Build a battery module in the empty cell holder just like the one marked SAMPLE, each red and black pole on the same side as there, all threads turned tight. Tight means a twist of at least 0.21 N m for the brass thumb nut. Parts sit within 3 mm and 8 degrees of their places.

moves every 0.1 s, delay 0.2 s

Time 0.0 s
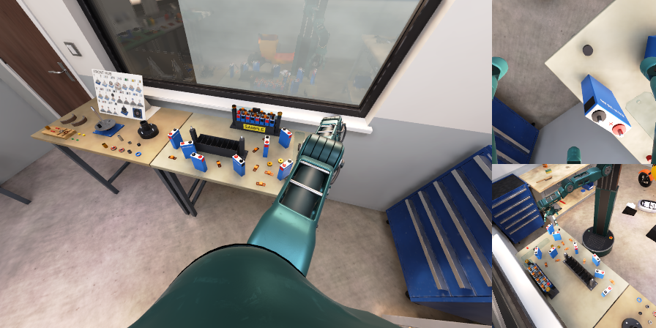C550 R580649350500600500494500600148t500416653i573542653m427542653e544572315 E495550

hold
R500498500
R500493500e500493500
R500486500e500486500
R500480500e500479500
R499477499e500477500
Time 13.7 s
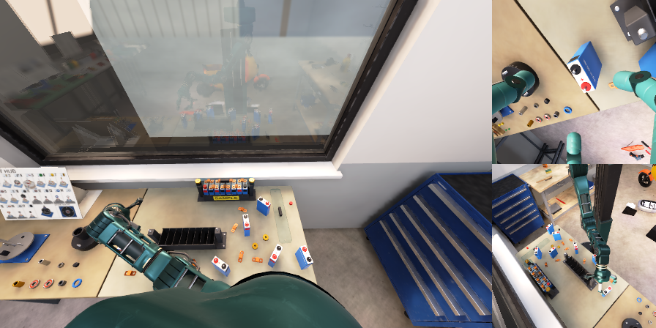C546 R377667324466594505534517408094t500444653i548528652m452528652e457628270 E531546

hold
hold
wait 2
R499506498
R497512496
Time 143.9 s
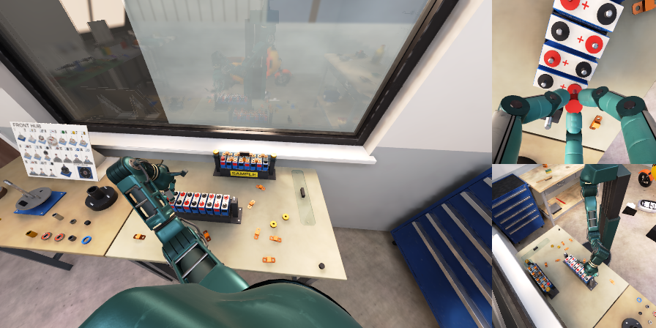C546 R424641342500600500473500404014t500486652i512507652m485508652e459618286 E534546

hold
R500502500
R501504499
R501505499
R501506500
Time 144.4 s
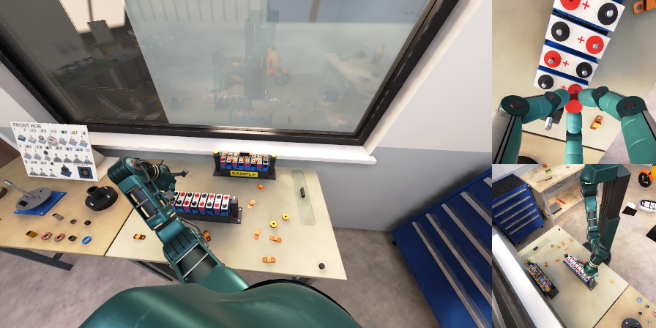C546 R424642343500600500472500404014t500486652i512507652m485508652e459619286 E534546

R501507500
R500507500
R500506500
R500504500
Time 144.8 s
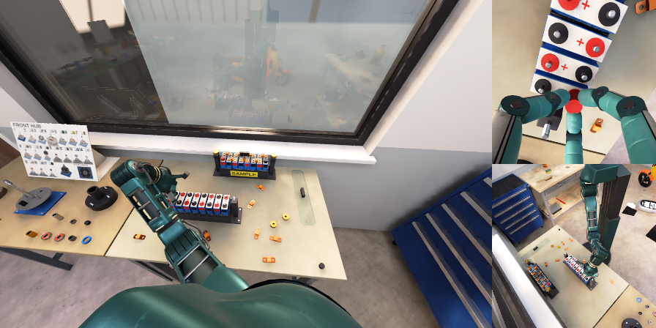C546 R425645342500600500472500404014t500486652i512507652m485508652e460620286 E534546

R500502500
hold
Rt500509496m509494496
hold
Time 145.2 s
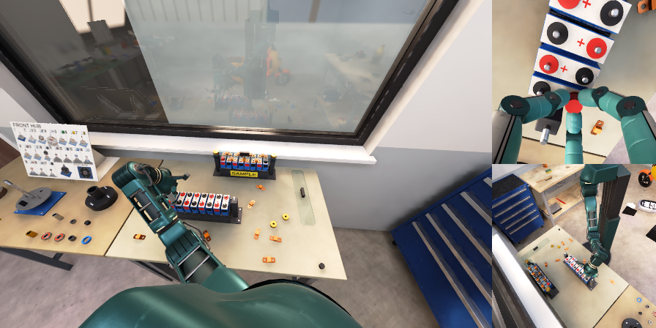C546 R424646342500600500472500404014t500486652i512507652m485508652e460621285 E534546

hold
Rt500504498i495497498m505497498
Rt500499500i499500500m500500499
Ri501500500m499500500
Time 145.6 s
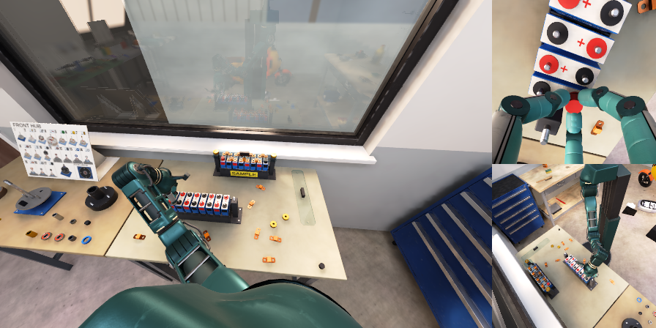C546 R424646342500600500472500404014t500486652i512507652m485509652e460621285 E534546

Rt500498500i501501500m499501500
Rt500498500i502501500m498501500
Rt500497500i502501500m498501500
Rt500497500i503502500m497502500
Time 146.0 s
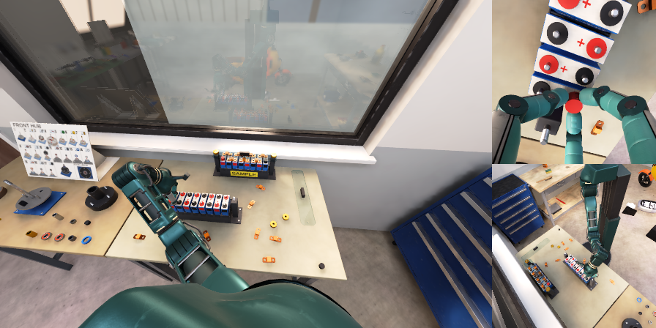C546 R424646342500600500472500404018t500484652i514508652m484509652e460621285 E534546

Rt500497500i503502500m499501500
hold
hold
Rt500499500
hold
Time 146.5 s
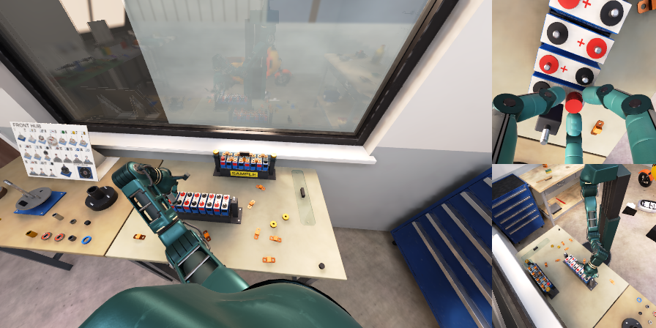C546 R424646342500600500472500404025t500479653i518510652m481511652e460621285 E534546

hold
R501496500i501500500
R500492499
R497487497
R494485494t500497500i503502500m498501500
R487489488498500499500t500495500i504502500m496502500
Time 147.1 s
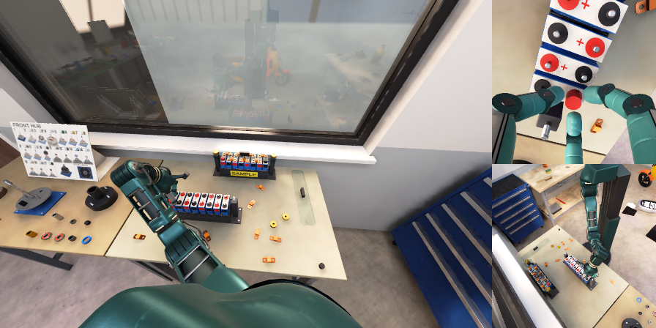C546 R424644342500600500472500404026t500479653i518511653m481511652e460620285 E534546

R480497482497500498500t500496500
R473507478497499498500
R468516476497498498500
R466524476497497498500
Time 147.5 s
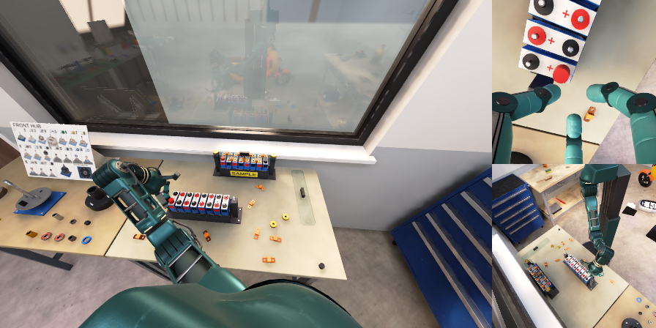C546 R417641336502600497472498404034t500474653i522512653m478513652e455617284 E534546

R466529478498496500500
R466533479499495502500
R466535479499495503500
R470533480499495503500
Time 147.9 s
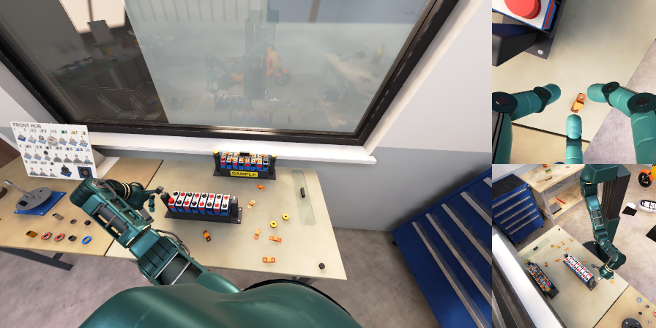C546 R402652326504600493477495403035t500474653i522513653m477513652e449614279 E534546

R474529483499496504500
R481521487499497504500
R489513492
R495506496
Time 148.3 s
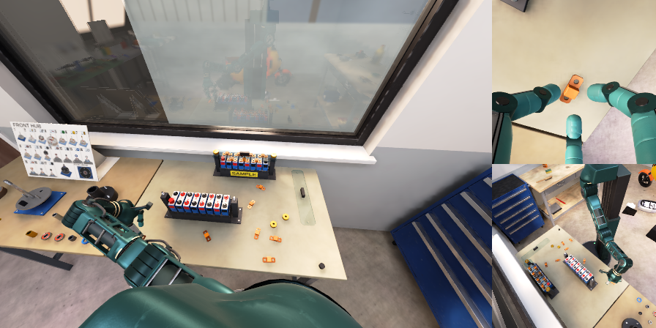C546 R390666318500600492484492402035t500474653i522513653m477513652e445613274 E534546

hold
hold
hold
R501502500
R501505500
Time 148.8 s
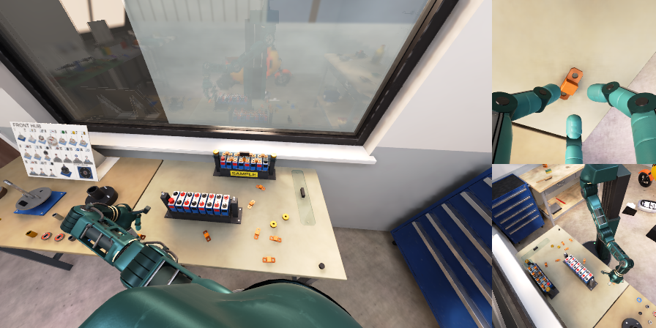C546 R387668317499600492485492401035t500474653i522513653m477513652e443612273 E534546

R500509501
R500511501500499501500
R500511500
R500511500
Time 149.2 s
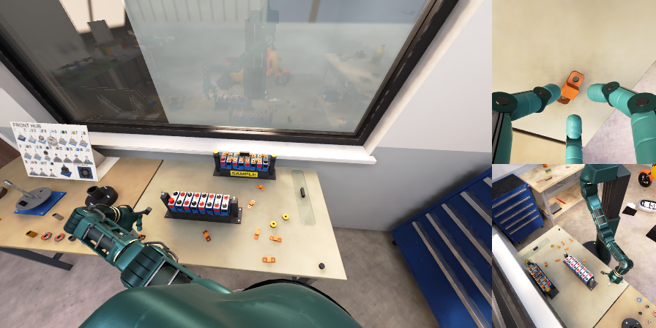C546 R387671317499600492486492401035t500474653i522513653m477513652e443612273 E534546

R500508500
R500505500
hold
hold
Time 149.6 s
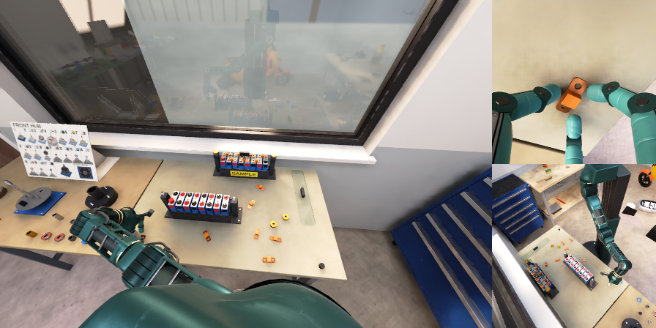C546 R387675317498600492486491401035t500474652i522513653m477513652e444613273 E534546

Rt500502500i497498500m502499500
Rt500505500i495497500m504498500
hold
Rt500504500i495497500m504498500
Rt500504500i495497500m504498500
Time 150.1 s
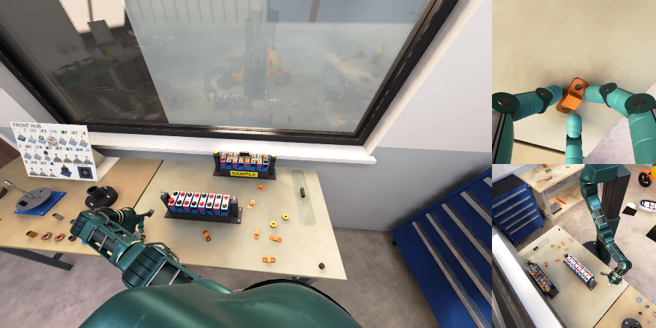C546 R387675317498600492486492401028t500478652i519511653m480512652e444613273 E534546

Rt500504500i495497500m504498500
Rt500499500i499500499m504497500
Rt500502499i496498498m503498499
Rt500505497i492495495m507496496
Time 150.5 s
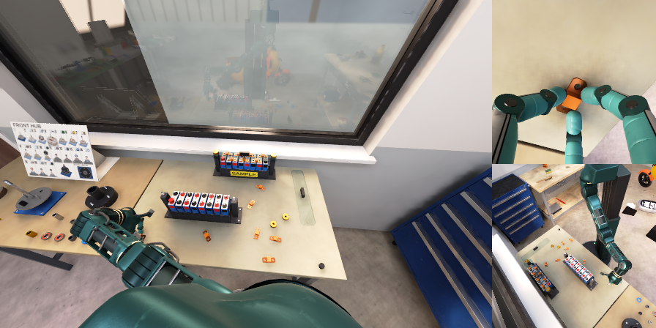C546 R387675317498600492486492401021t500481653i515509654m483510653e444613273 E534546

Rt500509496i488493494m509495494
hold
hold
R500496500m505497498
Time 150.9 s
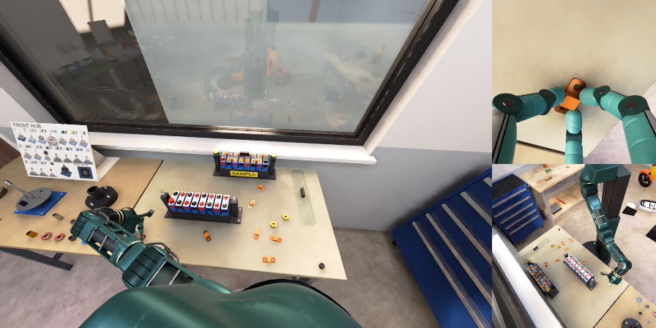C546 R387675317498600492486491401018t500481652i514508652m486508651e444613273 E534546

R501490501t500509497i490493495
R505480505499501499500i490493494
R510470510498501498500i490492494
R517462516498501498500i490492494m505496498
